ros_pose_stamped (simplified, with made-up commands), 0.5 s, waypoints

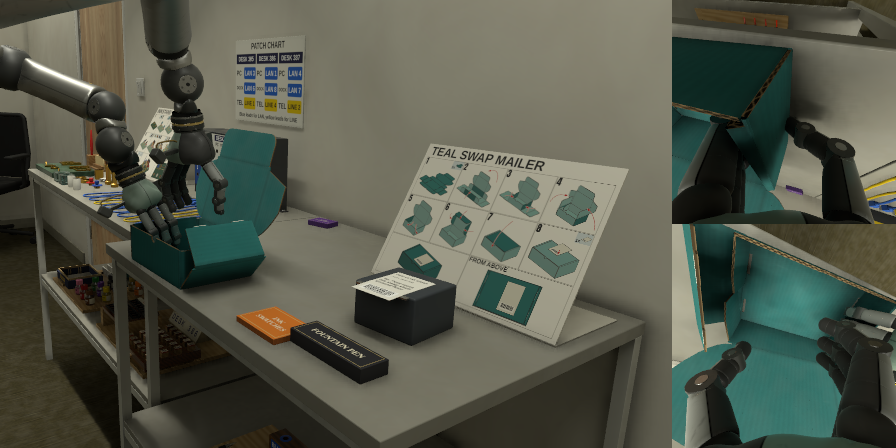R 574 -17 139, 15 6 -99, -42 91 -1, 78, tips 0 -49 145, 23 47 147, 0 47 147, -23 47 147. L 561 130 24, 33 -24 -91, 5 97 -24, 3, tips 0 9 141, 23 -12 145, 0 -12 145, -23 -12 145. Base. Camera 82 -1060 367, 61 76 -22, 78 -62 4
right_pose: {position: {x: 0.5743, y: -0.0172, z: 0.1392}, orientation: {x: -0.217, y: 0.973, z: 0.012, w: 0.080}}
right_gripper: {position: 0.0778}
right_thumb: {thumb_x: 0.0000, thumb_y: -0.0485, thumb_z: 0.1453}
right_index: {index_x: 0.0230, index_y: 0.0471, index_z: 0.1467}
right_middle: {middle_x: 0.0000, middle_y: 0.0470, middle_z: 0.1468}
right_ring: {ring_x: -0.0230, ring_y: 0.0468, ring_z: 0.1467}
left_pose: {position: {x: 0.5610, y: 0.1297, z: 0.0243}, orientation: {x: 0.003, y: 0.977, z: -0.125, w: 0.171}}
left_gripper: {position: 0.0031}
left_thumb: {thumb_x: 0.0000, thumb_y: 0.0086, thumb_z: 0.1409}
left_index: {index_x: 0.0230, index_y: -0.0117, index_z: 0.1450}
left_middle: {middle_x: 0.0000, middle_y: -0.0122, middle_z: 0.1448}
left_ring: {ring_x: -0.0230, ring_y: -0.0124, ring_z: 0.1452}
base: {forward: 0.0000, left: 0.0000, turn_left: 0.000}

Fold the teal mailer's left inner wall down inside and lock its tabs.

right_pose: {position: {x: 0.6060, y: 0.0470, z: 0.1242}, orientation: {x: -0.019, y: 1.000, z: 0.012, w: -0.003}}
right_gripper: {position: 0.0796}
right_thumb: {thumb_x: 0.0000, thumb_y: -0.0494, thumb_z: 0.1446}
right_index: {index_x: 0.0230, index_y: 0.0469, index_z: 0.1467}
right_middle: {middle_x: 0.0000, middle_y: 0.0477, middle_z: 0.1468}
right_ring: {ring_x: -0.0230, ring_y: 0.0481, ring_z: 0.1468}
left_pose: {position: {x: 0.5614, y: 0.1303, z: 0.0222}, orientation: {x: 0.006, y: 0.978, z: -0.116, w: 0.175}}
left_gripper: {position: 0.0000}
left_thumb: {thumb_x: 0.0000, thumb_y: -0.0106, thumb_z: 0.1296}
left_index: {index_x: 0.0230, index_y: 0.0028, index_z: 0.1397}
left_middle: {middle_x: 0.0000, middle_y: -0.0005, middle_z: 0.1397}
left_ring: {ring_x: -0.0230, ring_y: -0.0005, ring_z: 0.1399}
base: {forward: 0.0000, left: -0.0002, turn_left: -0.001}
